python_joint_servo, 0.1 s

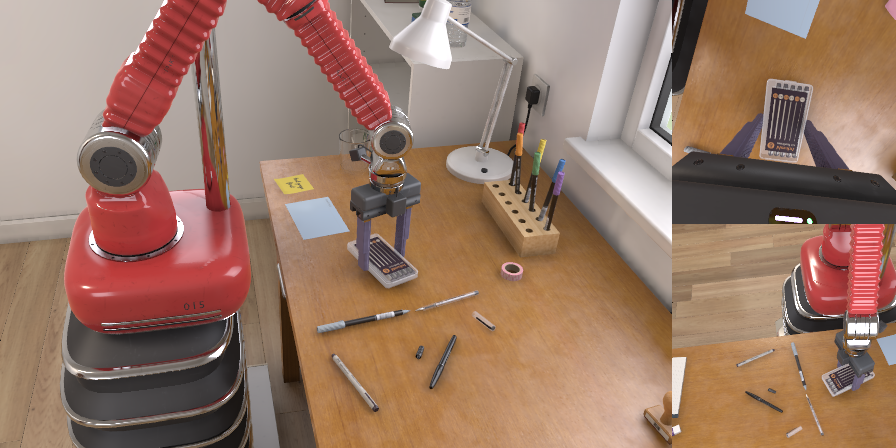R joints -82 27 119 0 34 63, 89 466 774, 0 0 -100, -33 94 -1, 75. Camera 1127 160 1589, -81 16 -56, 19 98 1
arm.servo_j([-1.426, 0.464, 2.083, -0.006, 0.599, 1.095])
arm.gripper.move(0.075)

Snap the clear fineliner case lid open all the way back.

arm.servo_j([-1.431, 0.456, 2.094, -0.004, 0.592, 1.482])
arm.gripper.move(0.065)
